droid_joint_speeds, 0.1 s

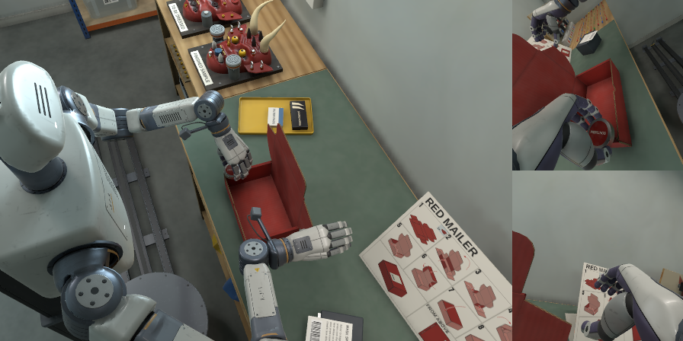R joints 71 50 -107 120 -25 -79 129, 591 -174 222, 75 16 -64, 66 -32 68, 60, tips 15 9 125, 21 84 125, 4 85 125, -13 85 122, -27 87 109. L joints 13 32 -17 114 62 -86 -39, 441 164 108, 0 0 -100, -31 95 0, 47, tips 15 -16 124, 21 -78 125, 4 -78 125, -12 -72 122, -27 -74 109. Torso joints 820. Camera 254 -497 1181, 20 50 -84, 93 -37 0

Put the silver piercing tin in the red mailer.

[0.00, -0.01, 0.00, 0.01, 0.00, -0.01, -0.01, 0.37, 0.000, 0.000, 0.000, 0.000, 0.000, 0.000, 0.000, 0.000, 0.000, 0.000, 0.000, 0.000, 0.000, 0.000, 0.000, 0.36, -0.38, -0.54, -0.13, -0.19, -0.13, -0.06, 0.67, 0.000, 0.000, 0.000, 0.000, 0.000, 0.000, 0.000, 0.000, 0.000, 0.000, 0.000, 0.000, 0.000, 0.000, 0.000, -0.001]
